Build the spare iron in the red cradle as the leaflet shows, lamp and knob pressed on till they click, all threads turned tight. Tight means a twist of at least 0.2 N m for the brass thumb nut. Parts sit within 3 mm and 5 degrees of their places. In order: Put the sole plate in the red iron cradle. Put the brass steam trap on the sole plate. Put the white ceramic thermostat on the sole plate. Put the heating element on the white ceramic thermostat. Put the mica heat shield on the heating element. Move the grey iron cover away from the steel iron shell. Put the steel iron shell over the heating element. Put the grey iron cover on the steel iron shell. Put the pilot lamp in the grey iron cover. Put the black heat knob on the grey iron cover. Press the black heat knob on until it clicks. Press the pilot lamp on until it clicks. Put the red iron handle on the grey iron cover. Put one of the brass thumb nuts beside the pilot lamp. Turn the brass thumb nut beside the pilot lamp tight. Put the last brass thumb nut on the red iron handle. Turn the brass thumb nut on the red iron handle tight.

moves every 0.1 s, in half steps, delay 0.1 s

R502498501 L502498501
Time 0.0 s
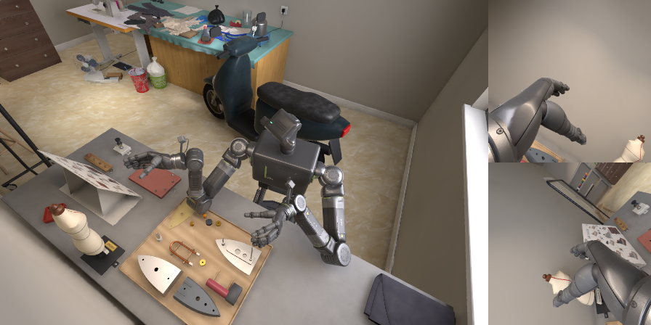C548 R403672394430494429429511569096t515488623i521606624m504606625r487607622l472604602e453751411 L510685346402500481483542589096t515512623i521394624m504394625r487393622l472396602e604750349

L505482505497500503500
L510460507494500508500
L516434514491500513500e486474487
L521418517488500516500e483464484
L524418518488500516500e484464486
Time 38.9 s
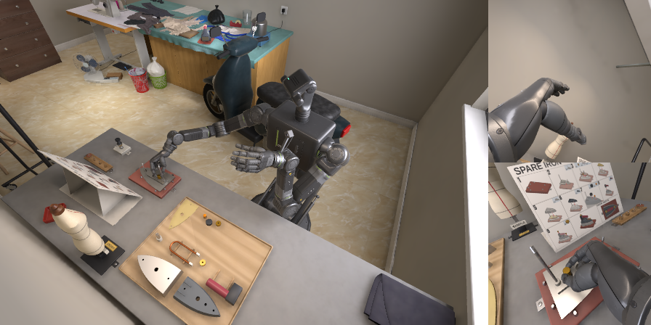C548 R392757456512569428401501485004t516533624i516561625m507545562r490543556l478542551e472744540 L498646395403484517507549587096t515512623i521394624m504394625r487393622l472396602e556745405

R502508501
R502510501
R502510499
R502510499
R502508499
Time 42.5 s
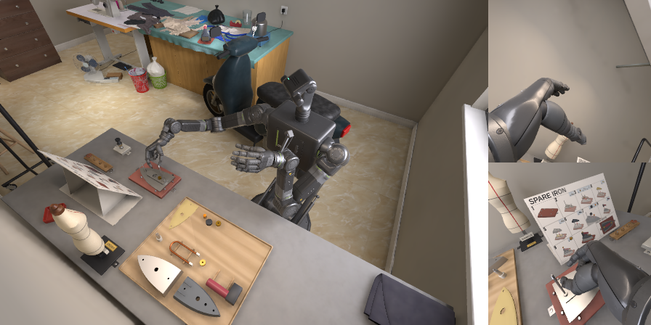C548 R392734456511568428401500485014t515526624i516567625m507543572r490541563l478540557e466737540 L498646395403484517507549587096t515512623i521394624m504394625r487393622l472396602e556745405

R504436501
R502460499r500500502
R502480499r500499501
Rr500499501
hold
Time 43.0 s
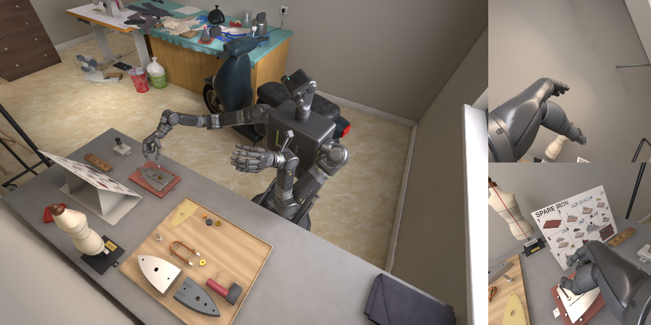C548 R392723456511568428401500485014t515526624i516567625m507543573r490540566l478539559e462731539 L498646395403484517507549587096t515512623i521394624m504394625r487393622l472396602e556745405

hold
B500500501
B500500509
B500500522
B500500537
B500500550
B500500561
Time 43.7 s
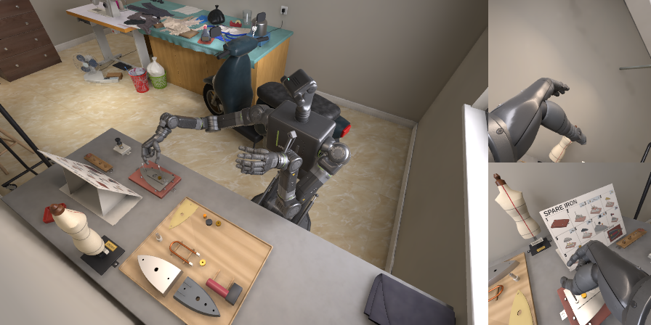C548 R393723446515568429402500480014t515526624i516567625m507543573r490540566l478539559e459731533 L503646391402484511502549587096t515512623i521394624m504394625r487393622l472396602e561745404

B500500569
B500500575
B501499577
B501499575
B500500571
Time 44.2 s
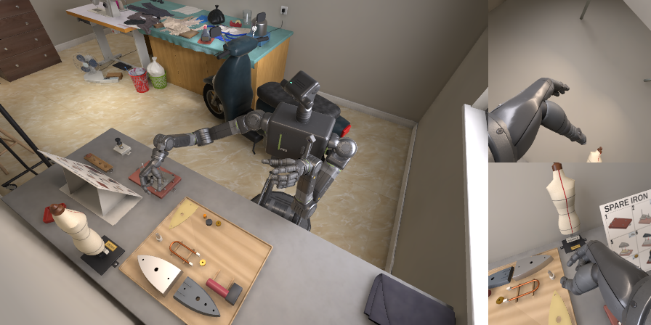C548 R408723402532568435410500456014t515526624i516567625m507543573r490540566l478539559e449731502 L527646375402484487480549585096t515512623i521394624m504394625r487393622l472396602e580745402

B500500564
B500500552
B500500540
B500500526
hold
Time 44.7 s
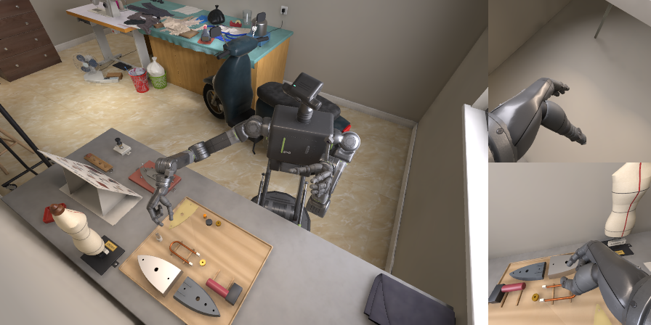C548 R428723368545569443422500438014t515526624i516567625m507543574r490540566l478539559e447731475 L550646367407484466463549579096t515512623i521394624m504394625r487393622l472396602e596745405

hold
hold
hold
hold
R491506507502510501500t500496500i500504500
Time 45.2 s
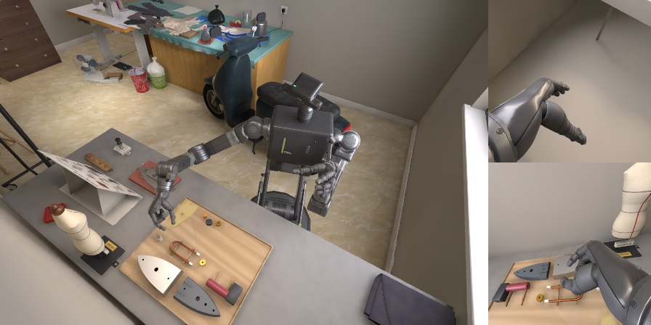C548 R430723365547568444423500436014t515526624i516567625m507543574r490540566l478539559e447731472 L552646367408484464461549578096t515512623i521394624m504394625r487393622l472396602e598745405

R479516512505520503500
R465528516507532504500t500496500
R457534518509538504500i499502500
R454538521510540506500
R454540521510540506500
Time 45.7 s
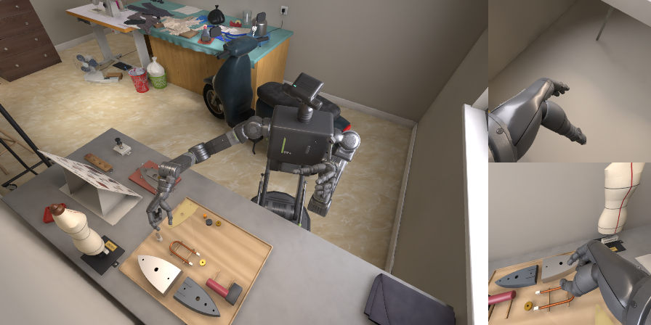C548 R423728367534572440412501452020t515522624i515571625m507543574r490540566l478539559e448732475 L552646367408484464461549578096t515512623i521394624m504394625r487393622l472396602e598745405

R455554519512540505500
R457570518511540503500
R468592513509532504500 L502498501
R478600510505522503500
R491592505
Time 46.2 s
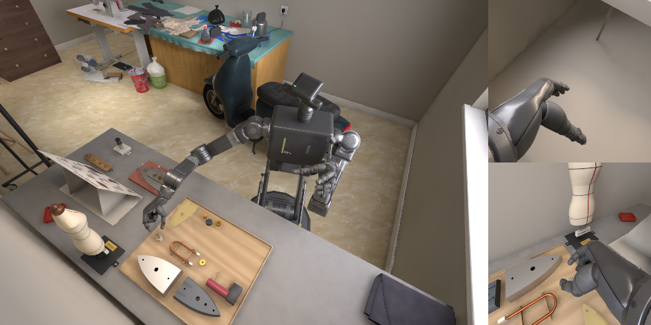C548 R411744371512578439402501482020t515522624i515572625m507543574r490540566l478539559e450737476 L552646367408484464461549578096t515512623i521394624m504394625r487393622l472396602e598745405

R499568502501504502500
R502536501
R502512501
hold
hold
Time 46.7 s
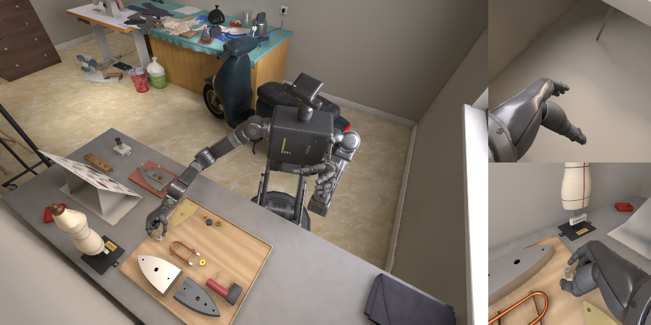C548 R410759372508579439401500487020t515522624i515572625m507543574r490540566l478539559e455743477 L552646367408484464461549578096t515512623i521394624m504394625r487393622l472396602e598745405

R502496501
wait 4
R501516502
R501534502
R502540501e506508507
R502526501e504504505
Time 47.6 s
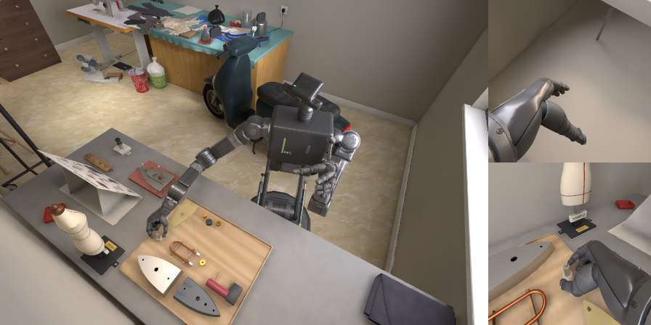C548 R410764372508579439401500487020t515522624i515572625m507543574r490540566l478539559e456744478 L552646367408484464461549578096t515512623i521394624m504394625r487393622l472396602e598745405

R501512502
hold
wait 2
Rt500505500i500496500
hold
Ri500496500
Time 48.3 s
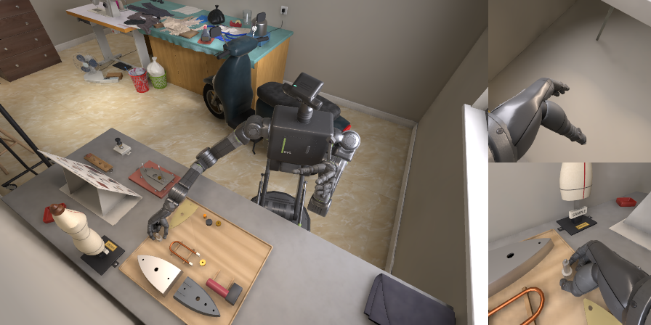C548 R410767372508579439401500487018t515524624i515570625m507543574r490540566l478539559e456745478 L552646367408484464461549578096t515512623i521394624m504394625r487393622l472396602e598745406

Rt500503500i500495500
Rt500503500
Rt500503500i500495500
Rt500503500i501495500
Rt500499500i500499500
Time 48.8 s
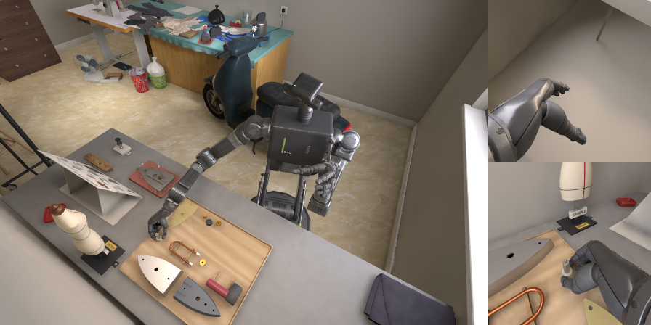C548 R410767372508579439401500487011t515528624i515565626m507543574r490540566l478539559e456745478 L552646367408484464461549578096t515512623i521394624m504394625r487393622l472396602e598745406

Rt500507498i501493498r500500499
Rt501515496i502486495m500500497r500500497l501500497
Rt502520493i503482493
Rt502519494m500500497r500500497
Rt502519494i503482494m500500497r500500497l501500498
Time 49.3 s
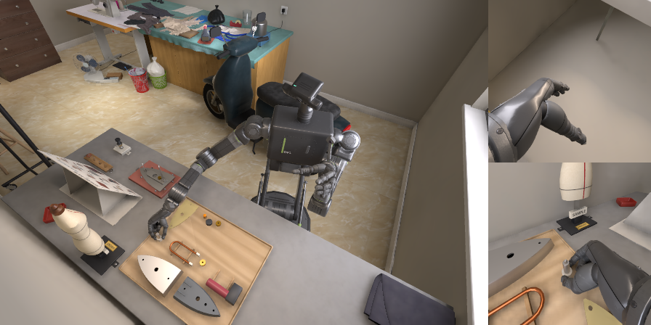C548 R410767372508579439401500487008t515530624i515563625m507543571r490540563l479540557e456745478 L552646367408484464461549578096t515512623i521394624m504394625r487393622l472396602e598745406

Rm500500497l500500498
Rm500500497r500500497l500500498
Rm500500497r500500497l500500498
hold
R502494501m500500497r500501497l500501498
R500482508
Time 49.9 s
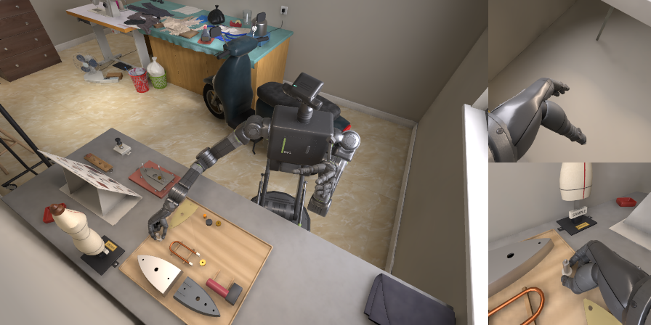C548 R410767372508579439401500487008t515530624i516563625m507543566r490540559l479540553e456745478 L552646367408484464461549578096t515512623i521394624m504394625r487393622l472396602e598745406

R497466518
R488454547m500501498r500501499l500501499
R483448573
R477444596
R475440601500498500500m500501499r499501499l500501499
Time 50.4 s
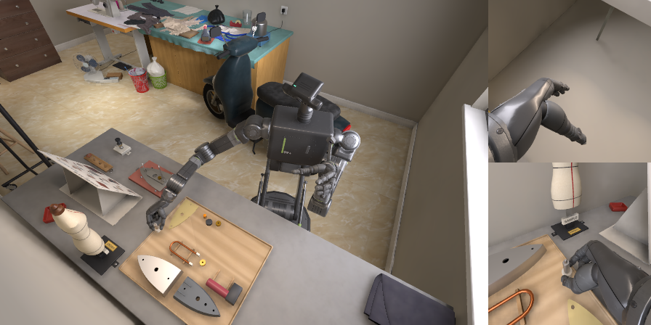C548 R407758382508579439401500487008t515530624i516563625m507544563r490541557l478541551e453741486 L552646367408484465461549578096t515512623i521394624m504394625r487393622l472396602e598745406

R473440601
R473440601
R475442603
R473440603
R473442603
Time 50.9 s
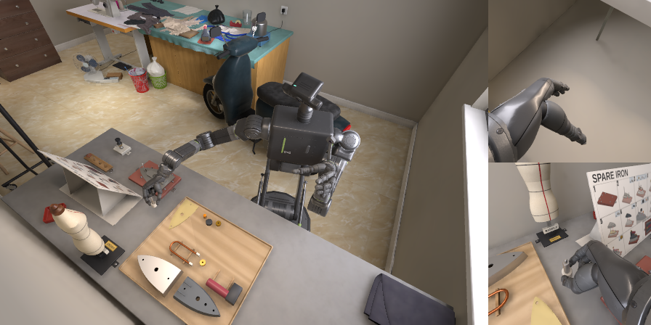C548 R400744407508579439401500486009t515530624i516563625m507545562r490542556l478542551e453736504 L552646367408484465461549578096t515512623i521394624m504394625r487393622l472396602e598745406

R473442603
R473444603
R473442601
R473442603502498499500
R473444603e503486524
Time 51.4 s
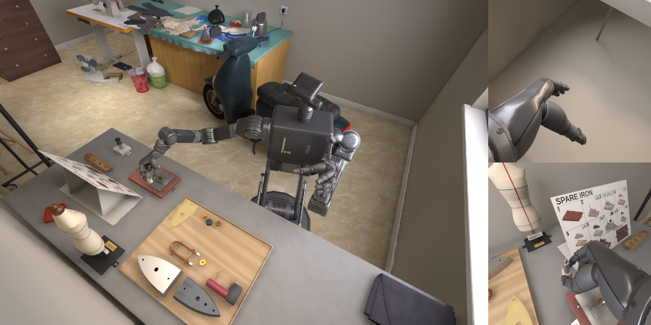C548 R392730432508579439401500486009t515530624i516563625m507545562r490542556l478542551e457736514 L552646367408484465461549578096t515512623i521394624m504394625r487393622l472396602e598745405

R473448603e500484523
R473460601500500500500e504488520
R476500590
R481548574
R490592544
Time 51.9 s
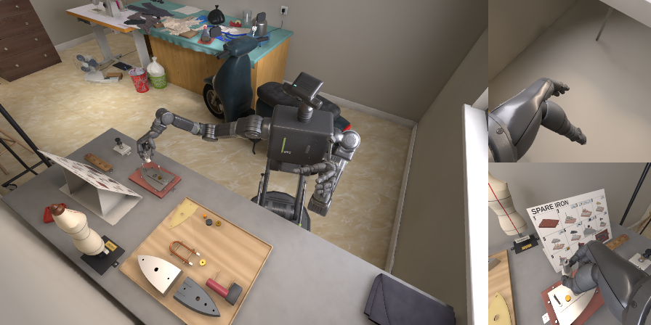C548 R386723457509579439401500485009t515530624i516563625m507545562r490542556l478542551e458734519 L552646367408484465461549578096t515512623i521394624m504394625r487393622l472396602e598745406

R495608518
R500616500
R501612498
R503592497
R502566499
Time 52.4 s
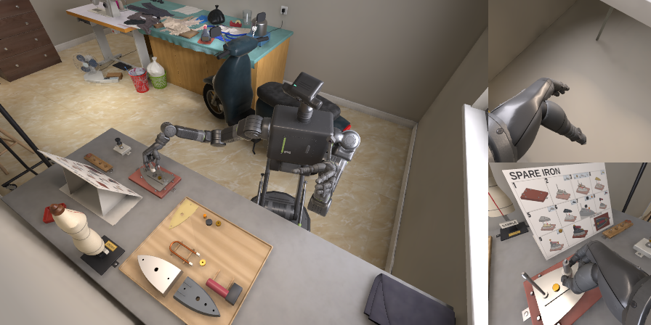C548 R384750461509579439401500485009t515530624i516563625m507545562r490542556l478542551e469746520 L552646367408484464461549578096t515512623i521394624m504394625r487393622l472396602e598745406

R502536499
hold
Rt503519494r500501500
hold
hold
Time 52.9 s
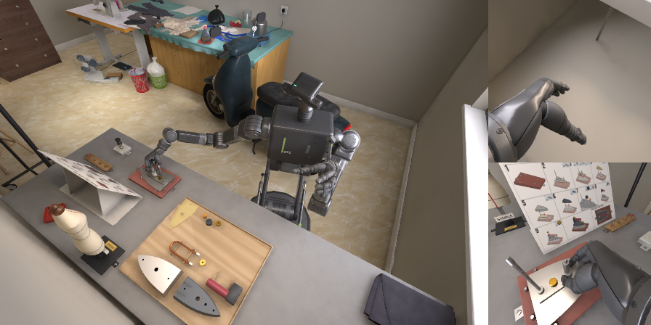C548 R384757461509579439401500485009t516530624i516563625m507545562r490542556l478542551e472749519 L552646367408484464461549578096t515512623i521394624m504394625r487393622l472396602e598745406

hold
hold
R501498496
hold
hold
hold
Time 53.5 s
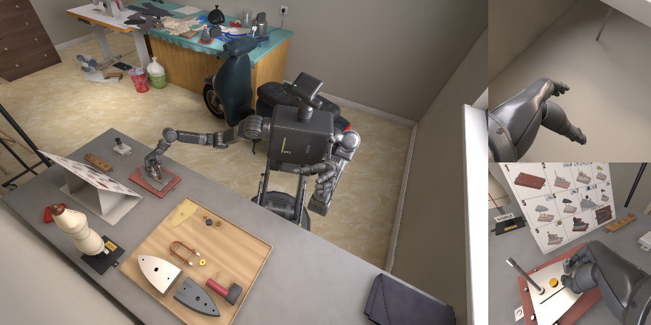C548 R384757461509579439401500485009t516530624i516563625m507545562r490543556l478542551e472749519 L552646367408484464461549578096t515512623i521394624m504394625r487393622l472396602e598745406

R502496499
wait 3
R501500498501500502500
R501504498501500504500
R501508498
R501508498
R502510499
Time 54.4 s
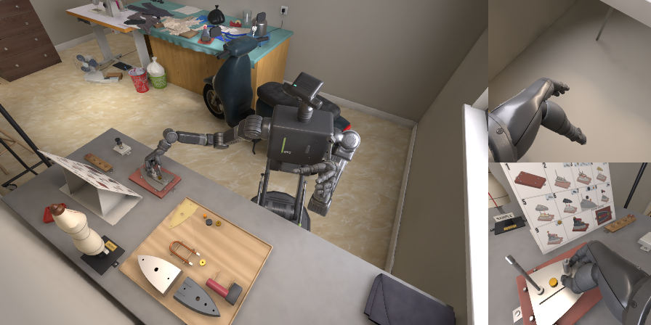C548 R384758460508579439401498485009t516530624i516563625m507545562r490543556l478542551e473750519 L552646367408484464461549578096t515512623i521394624m504394625r487393622l472396602e598745406

R502510499
R502506499
hold
hold
R501500498t500509497i501491497
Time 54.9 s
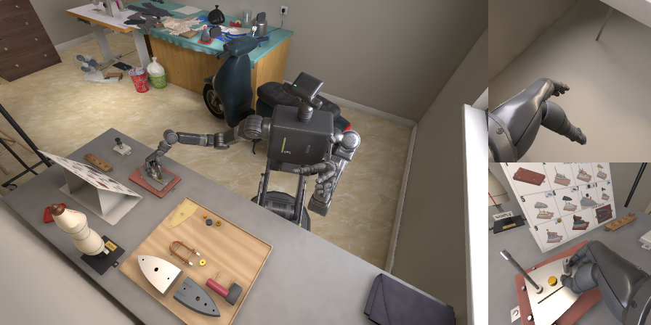C548 R384760461508579439401498485009t517530624i516563625m507545562r490543556l478542551e473750519 L552646367408484464461549578096t515512623i521394624m504394625r487393622l472396602e598745406

R501502498t499500500i500499500
Rt500499500i500501500
Rt500498500i500502500
Rt500498500i500503500
Rt499497500i500503500
